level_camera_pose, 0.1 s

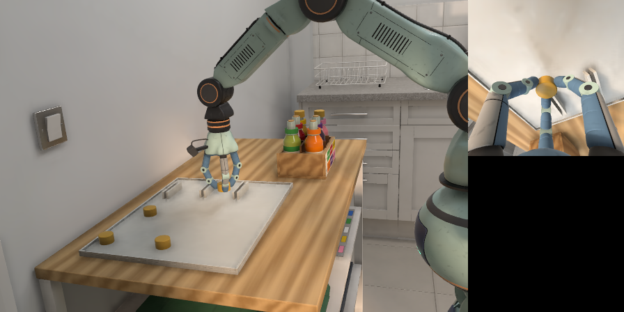R -59 412 1157, 0 100 1, -17 -1 99, 29, tips 0 -22 146, 20 12 146, -19 11 146. Base. Camera 478, -2 28 96, 100 8 0
R485603539500600501483499599029t500500500i500500500m500500500 B500500500

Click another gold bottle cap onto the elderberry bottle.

R494597548500600501483499599014t500516493i480488489m519489489
